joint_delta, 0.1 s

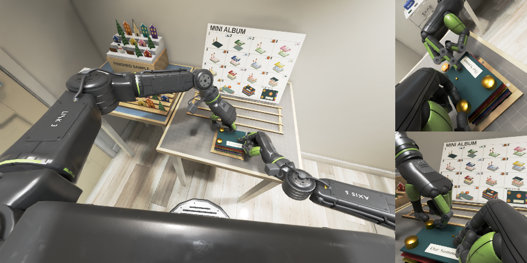R joints 28 70 -77 136 -39 -43 138, 378 -135 63, 38 65 -66, 91 -17 37, 0, tips 21 44 80, 17 50 125, 6 44 74, -10 40 66, -22 39 60. L joints 81 16 -95 80 113 -57 -57, 434 -64 55, 0 0 -100, 36 93 0, 5, tips 18 -34 105, 18 -64 107, 7 -44 72, -10 -41 64, -21 -39 58. Torso joints 391. Base. Head 5 57. Camera 92 4 547, 55 5 -84, 9 -100 0

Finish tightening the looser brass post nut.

R500499499498503500498500t500500500i499505501m500500500r500500500l500500500 L496494507487508479470495t501492496i502510495m500500497r500500497l501499497 B500500500
